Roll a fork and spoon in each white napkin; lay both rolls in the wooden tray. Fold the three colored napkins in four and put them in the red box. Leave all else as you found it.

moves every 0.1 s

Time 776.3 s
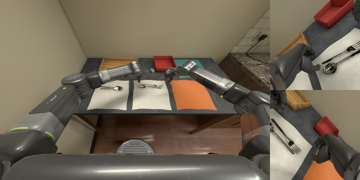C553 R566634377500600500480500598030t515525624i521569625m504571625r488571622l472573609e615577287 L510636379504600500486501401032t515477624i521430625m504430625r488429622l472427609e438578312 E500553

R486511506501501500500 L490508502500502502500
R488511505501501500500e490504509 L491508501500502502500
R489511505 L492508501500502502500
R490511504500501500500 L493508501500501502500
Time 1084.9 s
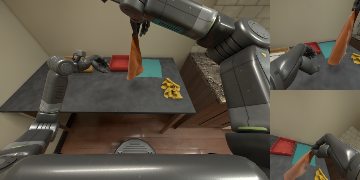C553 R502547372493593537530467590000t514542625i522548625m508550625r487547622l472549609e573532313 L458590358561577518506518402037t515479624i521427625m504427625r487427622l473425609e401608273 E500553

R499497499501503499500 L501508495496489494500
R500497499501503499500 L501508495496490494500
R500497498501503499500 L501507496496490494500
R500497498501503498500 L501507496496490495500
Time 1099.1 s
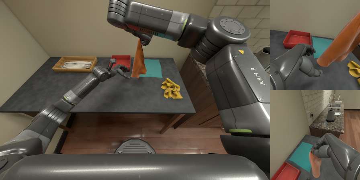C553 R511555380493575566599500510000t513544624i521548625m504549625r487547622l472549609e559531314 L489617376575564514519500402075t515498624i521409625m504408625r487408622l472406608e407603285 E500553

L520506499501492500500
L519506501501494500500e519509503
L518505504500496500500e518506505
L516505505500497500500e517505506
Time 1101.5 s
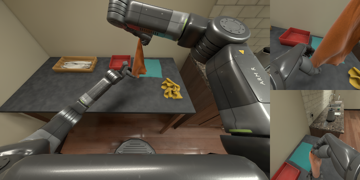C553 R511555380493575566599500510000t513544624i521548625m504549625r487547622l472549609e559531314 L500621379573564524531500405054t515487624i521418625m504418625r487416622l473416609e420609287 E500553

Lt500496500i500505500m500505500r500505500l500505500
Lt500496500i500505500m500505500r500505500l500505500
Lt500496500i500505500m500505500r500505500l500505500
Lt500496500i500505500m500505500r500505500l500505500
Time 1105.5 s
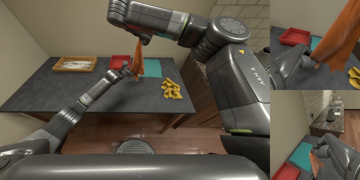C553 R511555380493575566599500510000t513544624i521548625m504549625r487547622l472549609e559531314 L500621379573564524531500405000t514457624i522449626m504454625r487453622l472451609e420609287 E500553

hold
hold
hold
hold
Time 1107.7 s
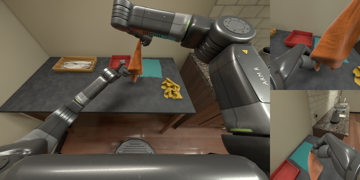C553 R511557382489575565598496521000t513544624i521548625m504549625r487547622l472549609e562531314 L493619378568569524531502405000t514456624i522449626m504454625r487453622l472451609e416607287 E500553

R502505505500491497500 L482491496500499506500
R502505506500491497500 L482491497500499507500
R501506506500490496500 L482491496500500507500
R502506506500490496500 L481491497500500507500
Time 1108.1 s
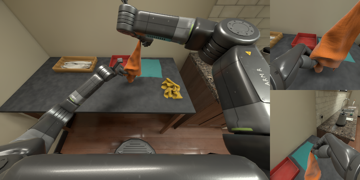C553 R511560385484576563594491534000t513544624i521548625m504549625r487547622l472549609e566532314 L485616377561575524532505405000t514456624i522449626m504454625r487453622l472451609e411604287 E500553

R501506506500489496500 L481490496500500507500
R502505506500489496500 L481490496500499507500
R502505506500489496500 L482489496500499507500e487488501
R502506506500488496500 L482489497500499508500
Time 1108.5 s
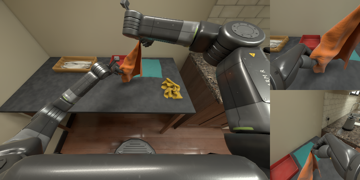C553 R511562387480577560587486547000t512544624i521548625m504550625r487547622l472549609e570534314 L477613376554580525532508406000t514456623i522449626m504454625r487453622l472451609e406600287 E500553

R502506506500488496500 L482489497500499508500
R502506506499487495500 L483490496500500509500
R501505506500487495500e513500497 L484489496500500509500
R501505506500486495500 L485488496500500508500t505469483
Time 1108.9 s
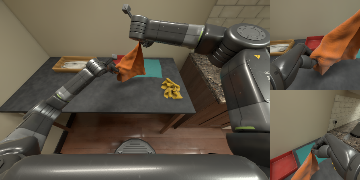C553 R511565390474579556577481562000t512544624i521548625m504550625r487547622l472549609e575535313 L470609375544586525531512406000t514455623i522449626m504454625r487453622l472451609e402596287 E500553

R501504506501486494500 L485488496500499508500
R501505505502486493500 L486487496501499507500
R501505505503487492500 L487487496502500507500
R500505505503487492500 L486488496502500507500
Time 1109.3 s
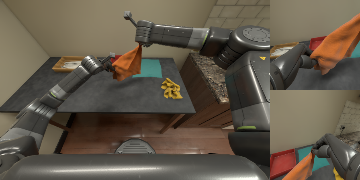C553 R511568392472580553564474573000t512544624i521548625m503550625r487547622l472549609e579536312 L465606374536589527531515406000t514455623i522449626m504454625r487453622l472451609e399592287 E500553

R499504505503486492500t507533482 L487487496501500506500
R499504505503486492500 L486487496501500506500
R499504505503486492500e507500498 L486487497502500507500
R499504505503487493500e506499498 L487488496502500507500
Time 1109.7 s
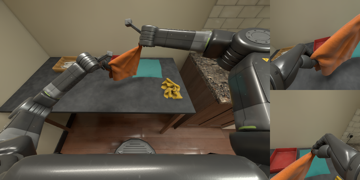C553 R510570395472581551545465582000t512545624i521548625m503550626r487547622l472549609e583537312 L459601373529592528530520407000t514455623i522449626m504454625r487453622l472451609e396589287 E500553

R498503505503487493500 L488488496501500507500
R497504505503486492500 L488488496501500506500
R497504505503486492500 L489487497501500506500
R498504504503487492500 L489487497502500506500
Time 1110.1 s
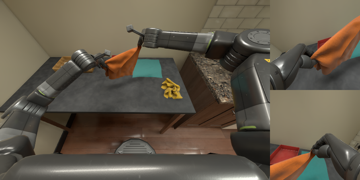C553 R509572398471583548523457587000t512545624i521548625m503551626r487547622l472549609e585537311 L453596372520593530527524407000t514455623i522449626m504454625r487453622l472451609e393586286 E500553

R498503503503487493500 L491488497502500506500
R497502503503487493500 L491489496501500506500
R497502504503488493500 L492489496501500506500
R496502503503488493500e499497500 L493489497501499506500
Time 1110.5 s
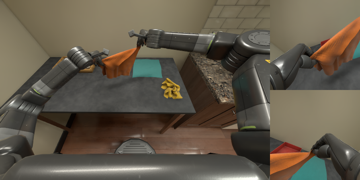C553 R507574399471584546504453588000t512545624i521548625m503551626r487547622l472549609e586537311 L449593371512594532526528408000t514455623i522448626m504454625r487453622l472451609e391583286 E500553

R496502503503489494500e498496500 L494490498502500506500
R496501502503489494500 L494490498501500505500e496492501
R497501502502490494500i497482491 L495491497501500505500
R497500501502490494500 L496490497501500505500
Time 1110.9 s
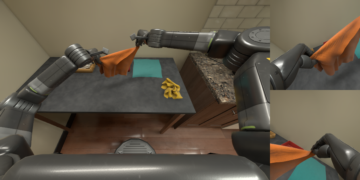C553 R506575400472585545488450586000t512545624i521547625m503551626r487547622l472549609e586535310 L446589371506594533524531408000t514455623i522448626m504454625r487453622l472451609e390580287 E500553

R497501502502490494500 L497491497501500505500
R497500501503490495500i497482491m502488494 L497491497501500505500
R497500501503491495500 L498491497501500504500
R497500501502492495500 L499491498501500504500
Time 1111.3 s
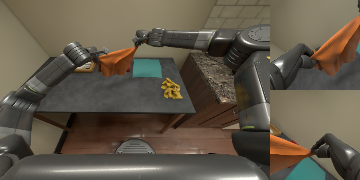C553 R504576401472585544472449581000t512545624i522547625m508553627r487547622l472549609e585534310 L445586370500594535522534408000t514455623i522448626m504454625r487453622l472451609e390579287 E500553

R497500501501492495500 L499492498501500504500
R497500501501492495500 L499492498501500504500
R497499500502492496500 L500493498501500504500
R497499499502492496500 L501493498501500504500
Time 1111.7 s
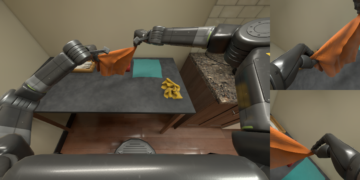C553 R502576402473586543460450577000t512545624i522547625m508553627r487547622l472549609e582531310 L444584370494593536520536409000t514455623i522448626m504454625r487453622l472451609e390577288 E500553

R498499499502493496500 L501493498501500503500
L501494498501500502500
R500499499501498499500
hold
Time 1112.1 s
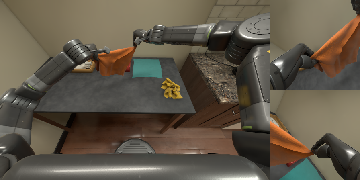C553 R502576402474586543454450573000t512545624i521547625m508553627r487547622l472549609e581529310 L444582370492593537519537409000t514455623i522448626m504454625r487453622l472451609e391576289 E500553

hold
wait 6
R502505498 L502502498501500500500
R503511497500499500500 L503507497
R503515496500498500500 L503510496502500501500
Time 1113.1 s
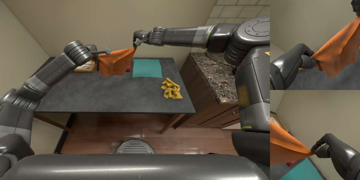C553 R502578402473587542454450573000t512545624i521547625m508553627r487547622l472549609e582531311 L444583370492592537519538410000t514455623i522448626m504454625r487453622l472451609e391577289 E500553

R503515496500498500500 L503511495502500501500
R503516495500498500500 L503511495502500500500
R504515495500498500500 L503511494502500500500
R504516494500498500500 L504512494502500501500
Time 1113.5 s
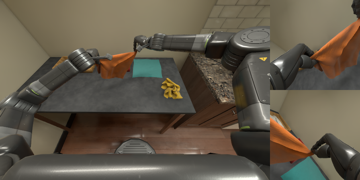C553 R503584401472587542452450572000t512545624i521547625m508553627r487547622l472549609e584536311 L445588368492592539519540410000t514455623i522448626m504454625r487453622l472451609e390580287 E500553

R504516493500498500500 L504512493502500501500
R505517493500497500500 L504513493502500500500
R505517493 L504514492502500500500
R505517491 L505515491e499505495
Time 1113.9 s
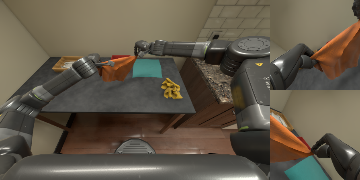C553 R504591399471587540450450571000t512545624i521547625m508553627r487547622l472549609e587542311 L446593366491590542519543412000t514455623i522448626m504454625r487453622l472451609e390583284 E500553

R506518489 L506516490
R507517488500500499500 L508515488
R508517487499500499500 L509517486499500500500
R509518484e513511494 L509517484
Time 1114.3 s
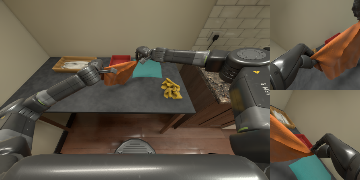C553 R506599394472587540449451571000t512545624i521547625m508553627r487547622l472549609e592550310 L449601362491590542519543412000t514455623i522449626m504454625r487453622l472451609e390586283 E500553

R510518482499499500500e513513494 L510518483499500500500
R511519481 L510519481499500500500
R511517481499500499500 L511518481499500500500
R511519481 L511520480
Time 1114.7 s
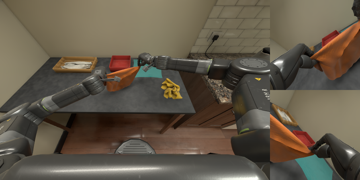C553 R510607387472588539449452571000t512545623i521547625m508554627r487547622l472549609e598556306 L453609355491591541519542411000t514455623i522448626m504454625r487453622l472451609e391591280 E500553

R511518481499500499500 L511519481499500500500
R511519481499500499500 L511519481498500500500
R510518481498500499500 L511518481498500499500
R510518481498500499500 L510518481498500499500
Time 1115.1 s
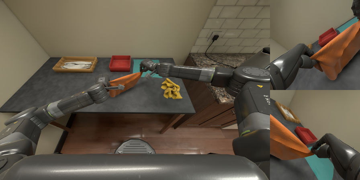C553 R514615380473589537448454572000t512546623i521547625m508554627r487547622l472549609e603562303 L457617348492592539519540410000t514455623i522448626m504454625r487453622l472451609e393596278 E500553

R510517482 L510518482498500500500e503509497
R510518481498499499500 L510517482498500500500
R510517482498499498500 L510516482498500500500
R510516483 L510515482498500499500
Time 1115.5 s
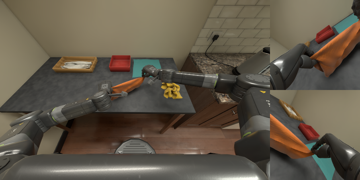C553 R518622373474590535447457573000t512546623i521547625m508554627r487547622l472549609e607566299 L461623341492593537520538409000t514455623i522448626m504454625r487453622l472451609e394599277 E500553

R510515482499500499500 L509516482497500500500
R509514483498500499500e509506491 L509514483498500500500
R509513484e508504492 L509514483498500500500
R508513484498500498500 L509513484498500499500
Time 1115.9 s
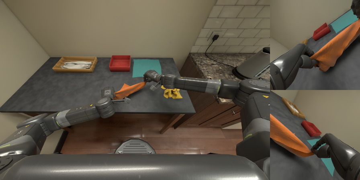C553 R522628367476591533447459574000t512546623i521547625m508554627r487547622l472549609e611569295 L465630335493594534520535408000t514455623i522448626m504454625r487453622l472451609e397603275 E500553

R508512484 L508512485498500499500
R507511485498500498500 L508511486498501500500
R507511486 L507511486498500500500
R507510487498500499500 L507510487498500500500
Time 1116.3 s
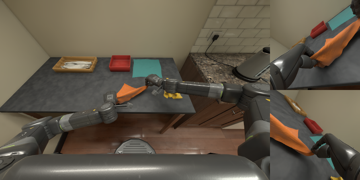C553 R525632362477592531446461575000t512546623i521547625m508554627r487547622l472549609e614571292 L467634330493595532519532407000t514455623i522448626m504454625r487453622l472451609e399607273 E500553

R507510487498500499500 L507510487498500499500e504505498
R507509488498500498500 L506509488498500499500
R506508488 L506508488498500500500
R505508488498500499500 L506508488498500500500
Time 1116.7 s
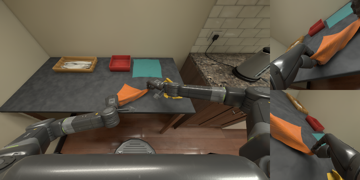C553 R528636357479593529445464576000t512546623i521547625m508554627r487547622l472549609e616572289 L470638325494596529520529407000t514455623i522448626m504454625r487453622l472451609e401609272 E500553

R505507489 L506507489498500500500
R504505493499500499500 L503505492
hold
hold
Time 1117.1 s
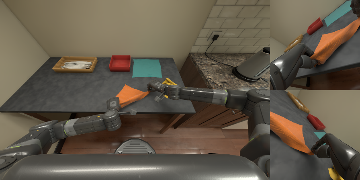C553 R529639354480594528445466576000t512546623i521547625m508554627r487547622l472549609e617573288 L472641322494596527520528406000t514455623i522448626m504454625r487453622l472451609e402611271 E500553

hold
hold
R500499499
L499499500
hold
hold
L499500500
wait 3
Li497523489m501509495
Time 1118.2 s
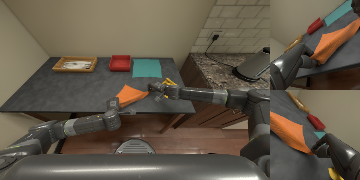C553 R529639354480594528445466576000t512546623i521547625m508554627r487547622l472549609e617573288 L472641322494596527520528406000t514455623i522448626m504454625r487453622l472451609e402611271 E500553

Lt504482490i498512495m500500498r499494501l499494501
Lt501505499i500494500m499484502r500486501l498484501
Lt500522501i500484500m499478500r499479500l500479500
Lt500526503i499482499m500482501r500485499
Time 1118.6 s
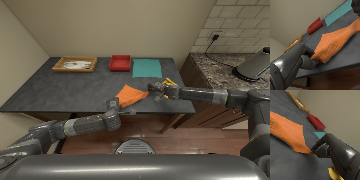C553 R529639354480594528445466576000t512546623i521547625m508554627r487547622l472549609e617573288 L472641322494596527520528406005t515460622i522441626m503440626r487439623l471437610e402611271 E500553

Lt500520502i499486499m501487499r501491499l501493499
Lt500507501i499494499m500494500r501495500l501495499
Lt500501500m500497500
Lr500498500
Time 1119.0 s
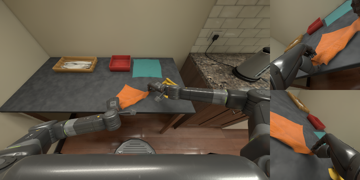C553 R529639354480594528445466576000t512546623i521547625m508554627r487547622l472549609e617573288 L472641322494596527520528406036t515479625i521428625m504428625r488429622l472428609e402611271 E500553

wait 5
Li500501500
hold
hold
L497489496499501500500
L495479493499502499500
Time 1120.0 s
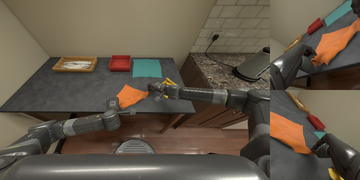C553 R529639354480594528445466576000t512546623i521547625m508554627r487547622l472549609e617573288 L471639321494596526519527406035t515478624i521429625m504428625r487428622l473426609e401610271 E500553

L494473493498502499500
L495475495498502500500e494491507
L497479499497504500500e493488509
L499483505497507500500e491486509
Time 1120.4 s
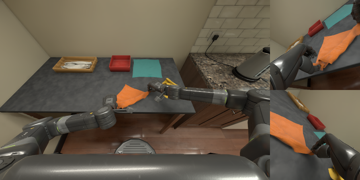C553 R530639354480594528445466576000t512546623i521547625m508554627r487547622l472549609e617573288 L470631320496597524516525404035t515478624i521429625m504428625r487428622l473426609e399607273 E500553

L501487515495511500500
L503488525495514500500
L505489537494516500500
L507491544494517500500
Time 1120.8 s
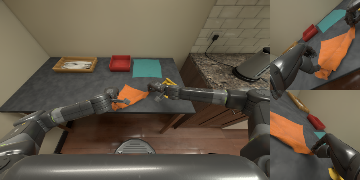C553 R529639354480594528445466576000t512546623i521547625m508554627r487547622l472549609e617573288 L471626331499599517496516401035t515478624i521429625m504428625r487428622l473426609e395600278 E500553

L508494545494518500500
L509498543495518500500
L510502541496517500500e504485518
L511506539496517500500
